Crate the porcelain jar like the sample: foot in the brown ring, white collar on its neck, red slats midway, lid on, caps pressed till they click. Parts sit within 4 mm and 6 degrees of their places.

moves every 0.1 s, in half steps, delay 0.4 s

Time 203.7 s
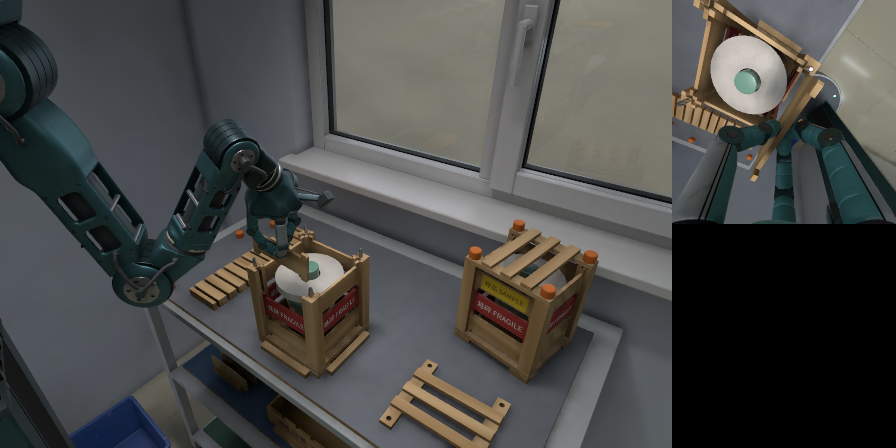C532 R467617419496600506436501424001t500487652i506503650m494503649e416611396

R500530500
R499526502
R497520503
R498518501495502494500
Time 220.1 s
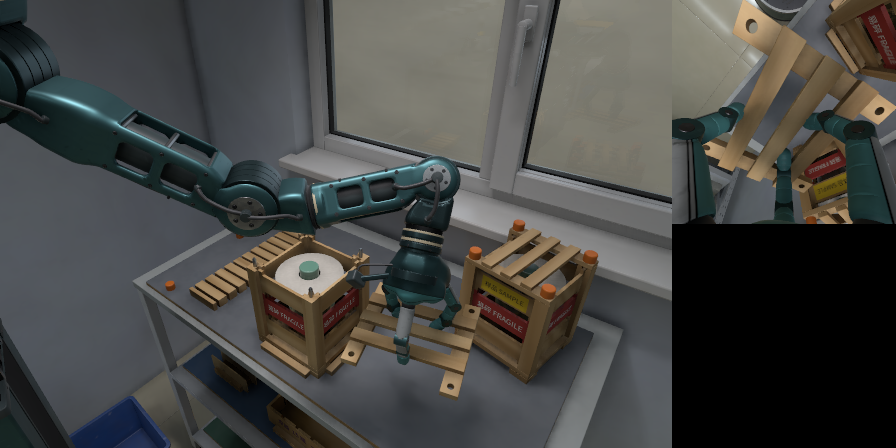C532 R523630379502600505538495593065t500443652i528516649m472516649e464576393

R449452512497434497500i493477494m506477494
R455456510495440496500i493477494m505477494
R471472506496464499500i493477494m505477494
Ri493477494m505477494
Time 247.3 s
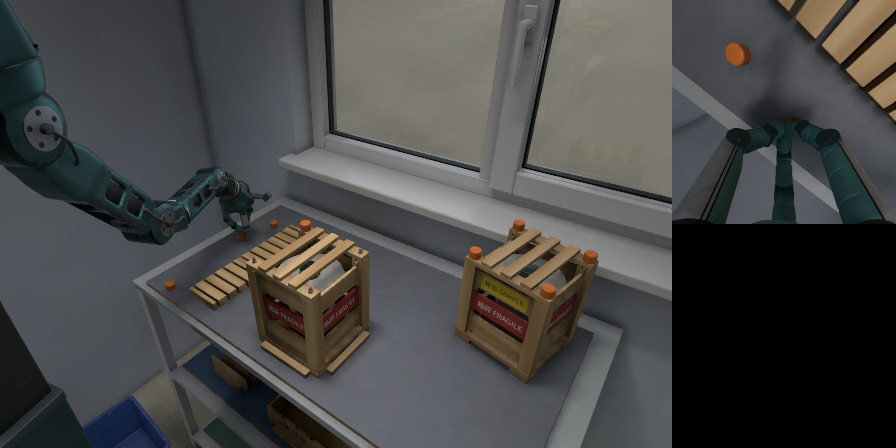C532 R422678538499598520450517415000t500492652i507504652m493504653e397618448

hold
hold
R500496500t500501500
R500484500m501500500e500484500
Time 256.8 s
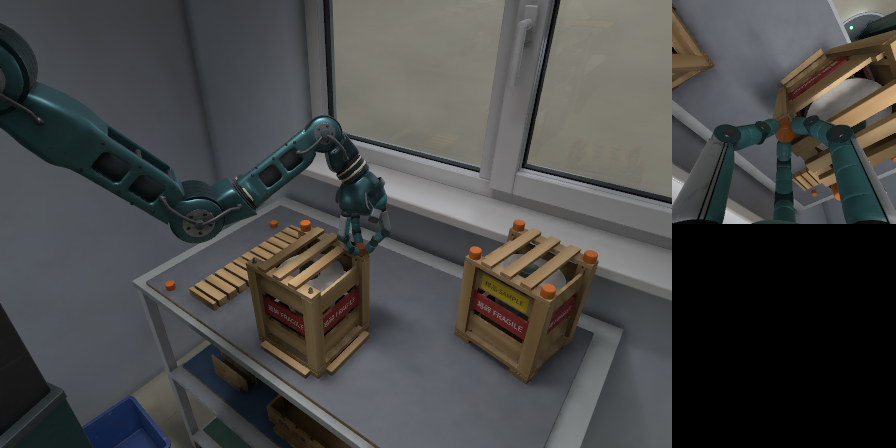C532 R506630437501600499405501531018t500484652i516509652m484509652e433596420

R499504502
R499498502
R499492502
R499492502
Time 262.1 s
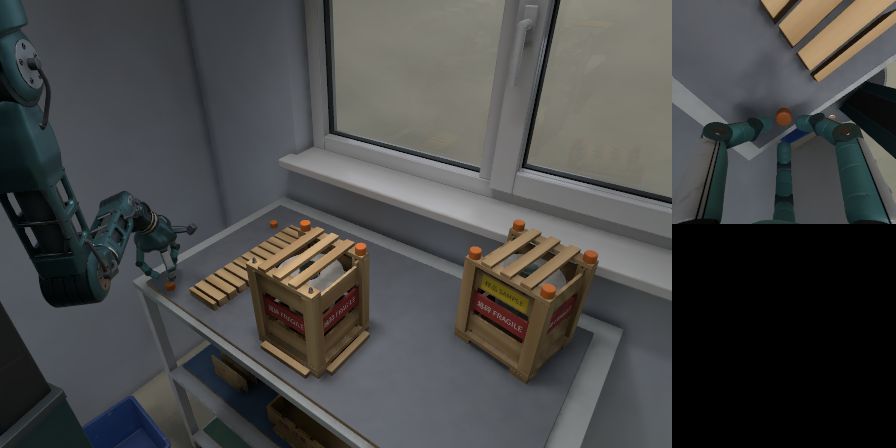C532 R382677481500600500466500406033t500475652i522512653m479512653e384614399

Rt500502498i494497497m506497497
Rt500507496i490494494m510494494
Rt500509496i488493493m513493493
hold
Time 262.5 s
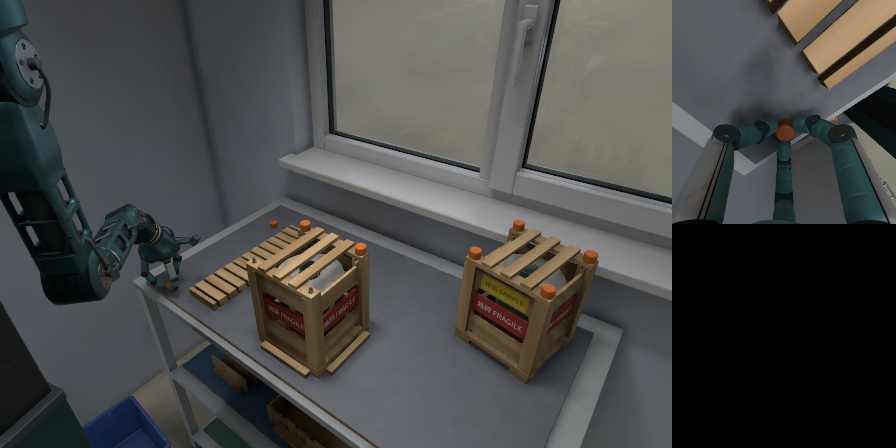C532 R382684482500600500466500406021t500483653i517510653m483510653e384614401

hold
R505474497499504502500
R513444491499512502500
R528420483499524502500
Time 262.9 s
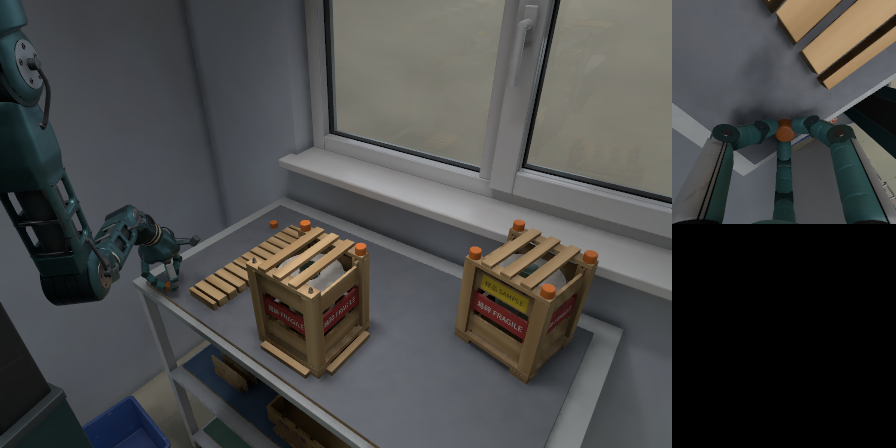C532 R382685481500600500466500406019t500483651i516509652m484509652e384614400

R544412471499534502500
R557412462500540500500
R565414456498542499500
R570420454498542499500
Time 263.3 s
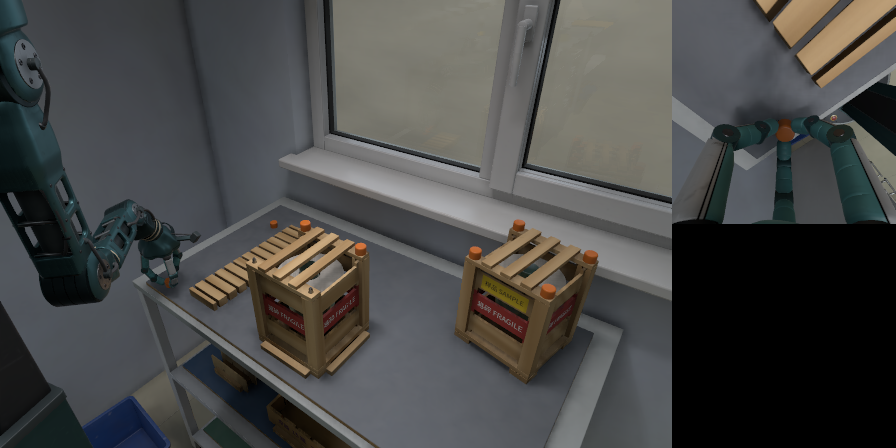C532 R383679481499600500462500407019t500484652i516509652m484509652e384614399

R572424452496540499500
R575428449496540499500
R578430448498540499500
R580432446498540499500
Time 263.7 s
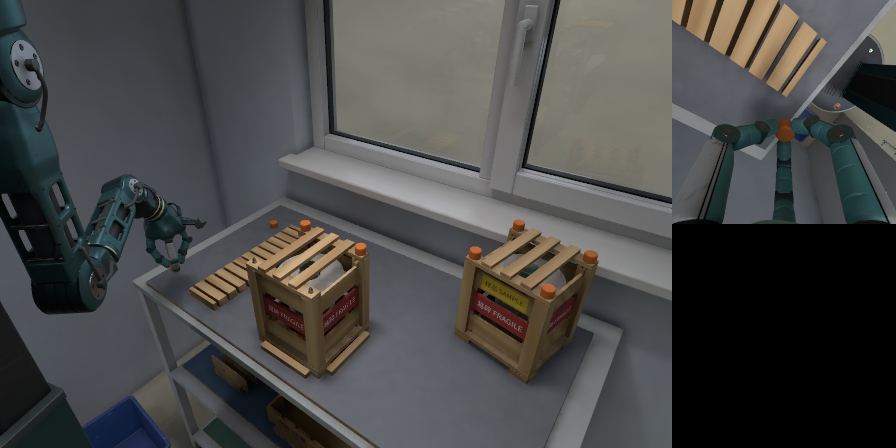C532 R394661473499600501439500421019t500484652i516509652m484509652e384614394

R581434444496540499500
R581438443497542497500
R583442443497542497500
R584444441499540498500
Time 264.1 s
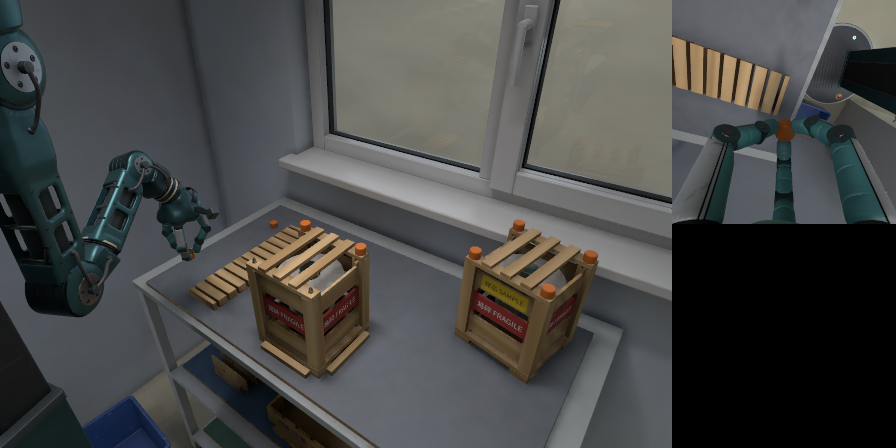C532 R409646463498600501419499441019t500484652i516509652m484509652e383614393

R584446439498540499500
R587452436499542498500
R588458434499542498500
R591466433499542498500
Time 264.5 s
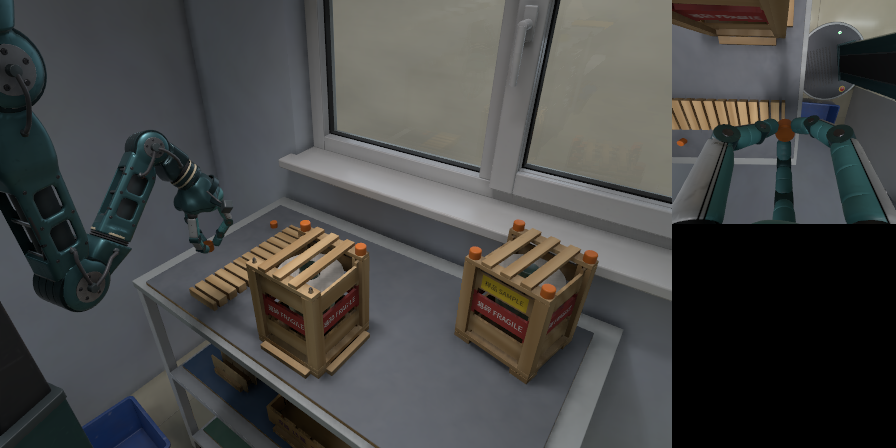C532 R426633451499600500406499467019t500484652i516509652m484509652e384614399

R591472431496542499500
R592482429496544499500
R592490427496544499500
R592498427499546498500
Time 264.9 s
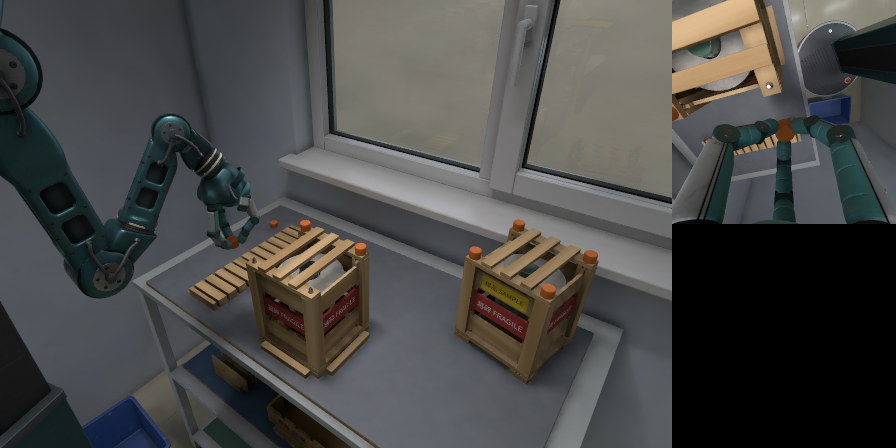C532 R443623439499600501400500496019t500484652i516509652m484509652e392613407

R590506428499546498500
R577514437498544499500
R563520448498540499500
R546524463499534498500
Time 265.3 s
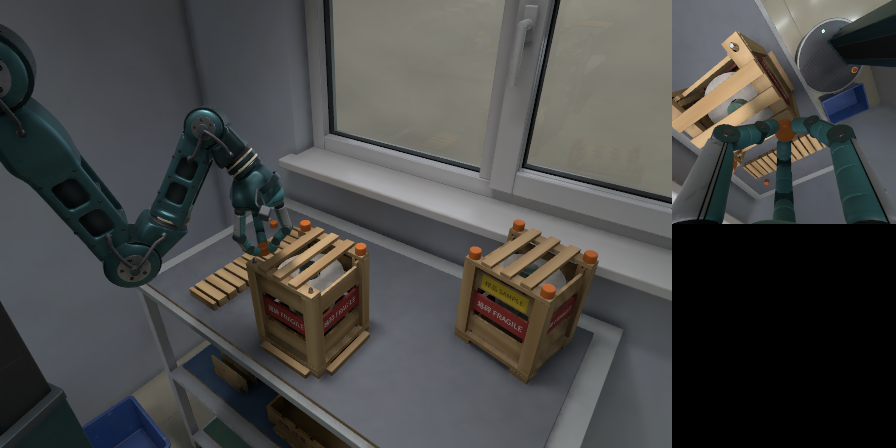C532 R462619424499600500403499526019t500484652i516509652m484509652e406611410

R533522474499526498500
R516514488500514500500
R506504495
hold
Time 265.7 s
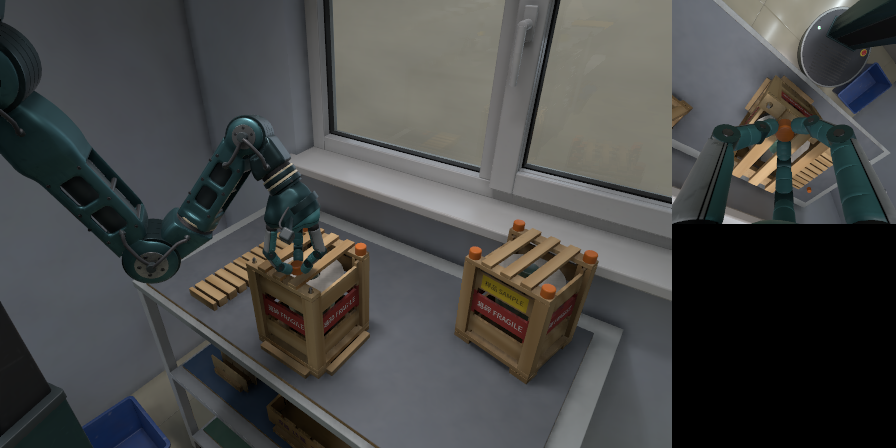C532 R477621411499600500416499554019t500484652i516509652m484509652e416608408

R500500500499500498500
hold
hold
R500502500499500502500
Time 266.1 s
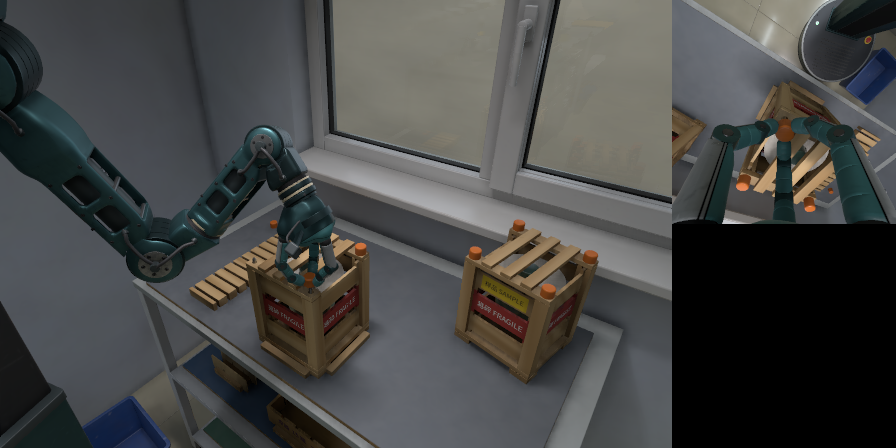C532 R482625408499600501423499564019t500484652i516509652m484509652e418607407

R501506498
R502508499
R501510498
R500512500
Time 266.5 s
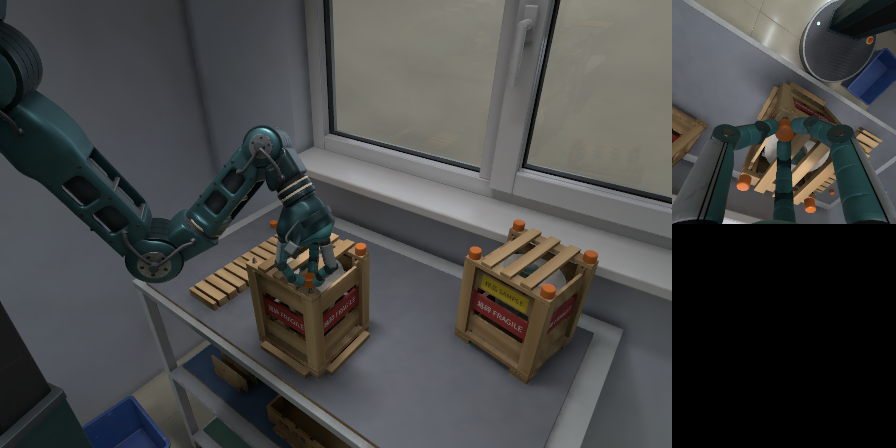C532 R482625408500600500423500564019t500484652i516509652m484509652e417607407

R500512500
R500508500
hold
hold
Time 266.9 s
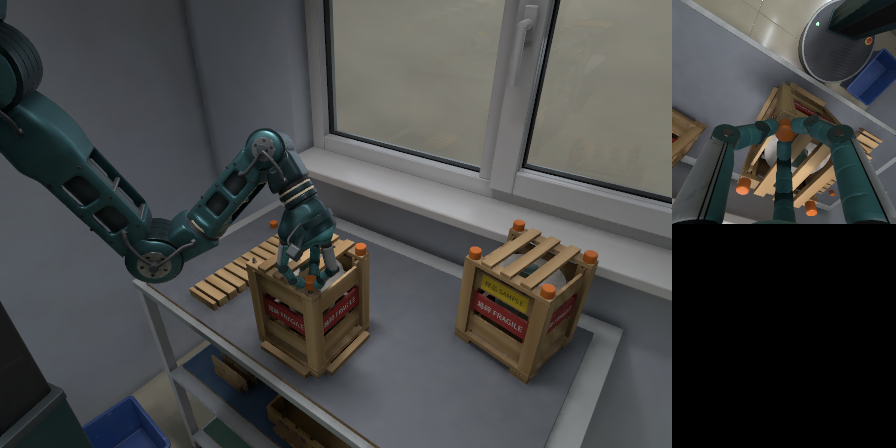C532 R482626408499600500423499564019t500484652i516509652m484509652e417607407

hold
R500506500
R500512500
R500516500i489493494m511492494
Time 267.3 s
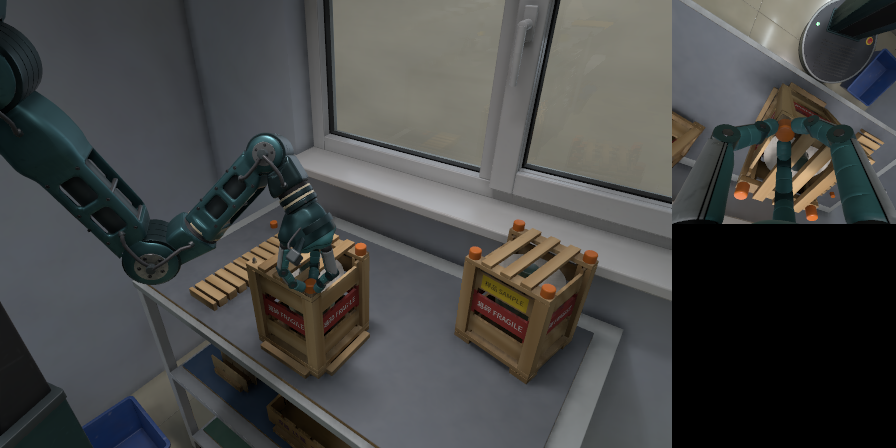C532 R482628408499600500423500564019t500484652i516509652m484509652e416608407

R500514500i489493494m511492494
R500514500i489492494m511492494
R500516500i489493494m511492494
R500516500i489493494m511492494
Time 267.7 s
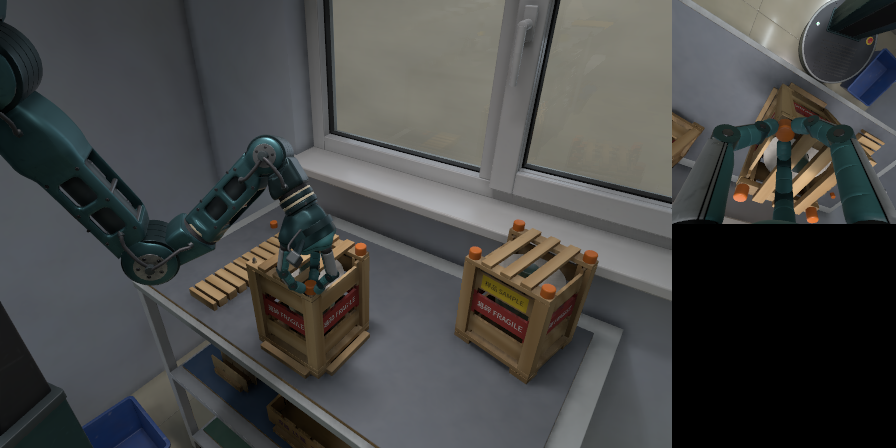C532 R482629408499600500423499564019t500484652i516509652m484509652e415608407

Ri489493495m511492495
Ri489493495m511492495
Ri489493495m511492495
Ri489493495m511492494
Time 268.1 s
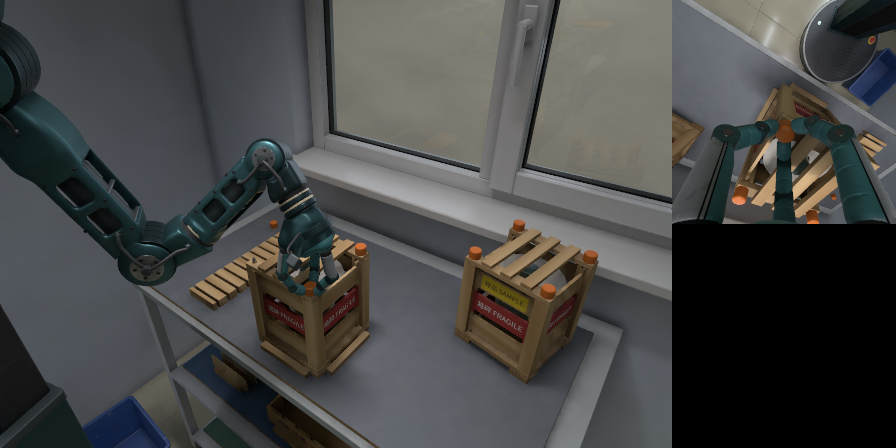C532 R482630408500600500423500564018t500484651i516509652m485509652e415608407

R500510500i489493495m511492494
R500504500i489493495m511492495
R500498500i489493495m511492495
R500492500i489492495m511492495
R500492500i489492495m511492494
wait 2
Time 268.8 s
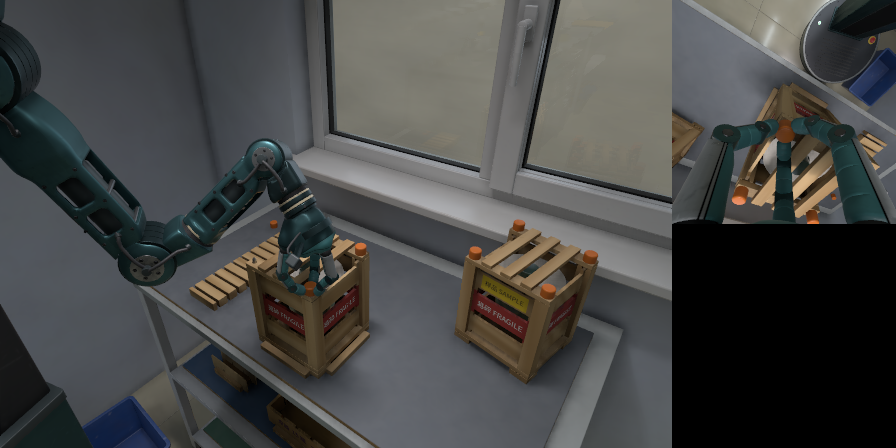C532 R482630408500600500423500564019t500484651i516509651m484509651e415608407

R500498500t500504498i494496497m506496497
R500502500t500501500i500500499m501500500
Rt500499500i501501500m499500500
Rt500498500i501501500m499501500
Rt500498500i502501500m498501500
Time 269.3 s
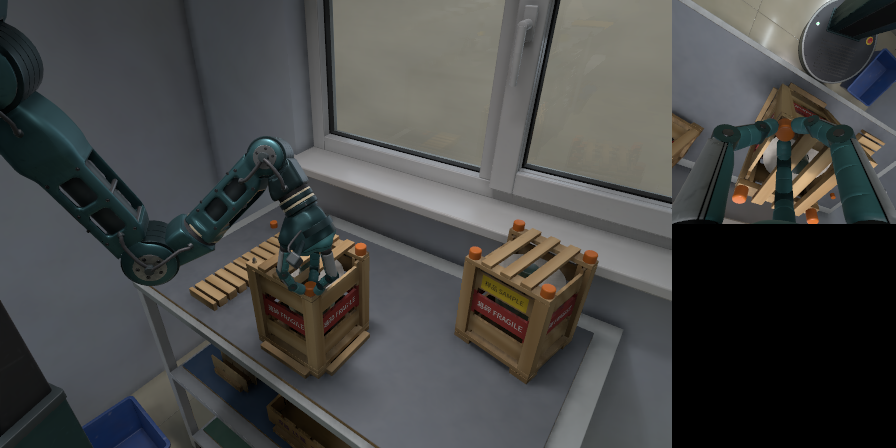C532 R482629408499600500423499564019t500483652i516509652m484509652e415608407

Rt500497500i502501500m498501500
Rt500497500i503502500m497502500
Rt500497500i502501500
R500496500t500497500
R498474506500496500500t500497500m498501500
R497450518501488498500i501500500
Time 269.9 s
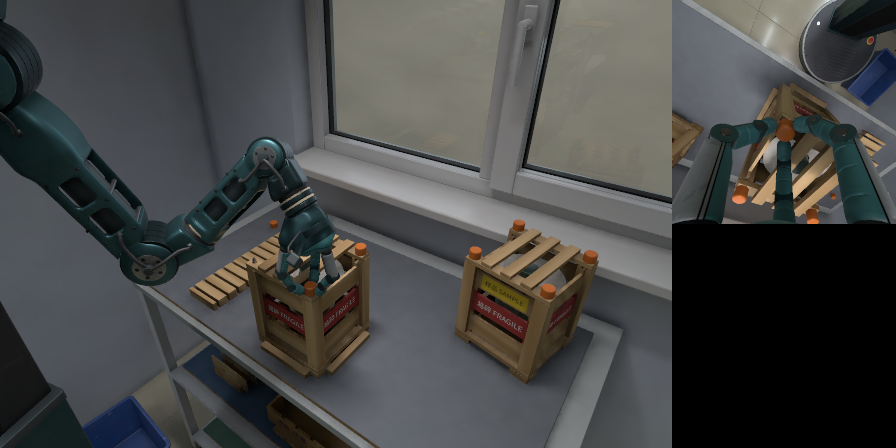C532 R482630408499600500423500564025t500481652i519511652m482510653e415608407

R488440549502474494500
R480444582504462495500
R473460607504456495500
R470476618504456495500
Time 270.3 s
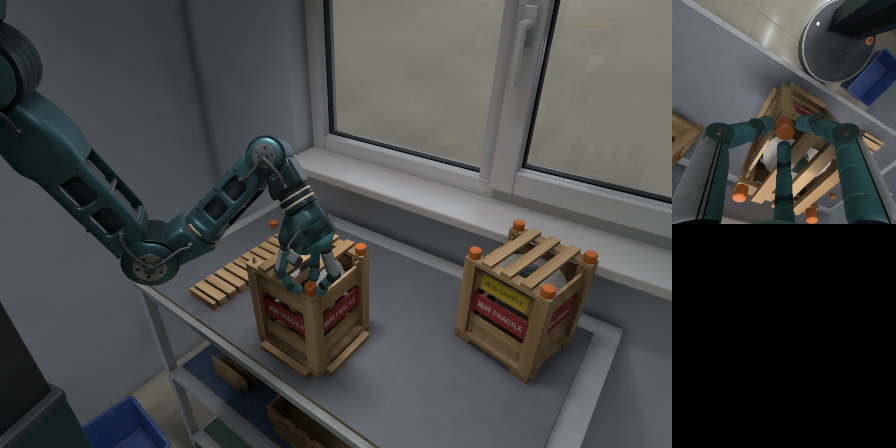C532 R482628408499600500423500563031t500477652i521512653m479512653e416608407

R468490624504456495500
R468498624506458495500
R468504622506462495500
R468508622504464495500
